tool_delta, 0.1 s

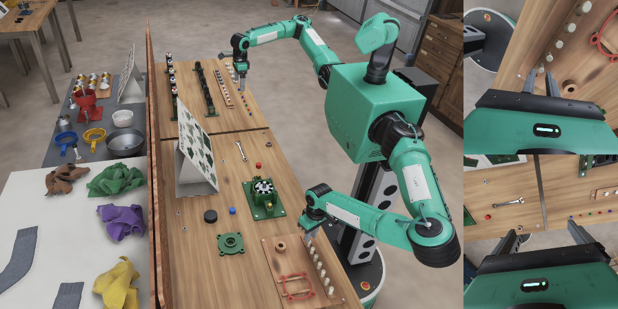R 43 788 1566, 0 100 0, -22 0 98, 110. L 293 1016 802, 0 100 0, -83 0 -56, 22. Base. Camera 1083, 0 62 78, 100 -1 0

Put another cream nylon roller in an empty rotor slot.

R500500500 L503500501500500500500 B500500500
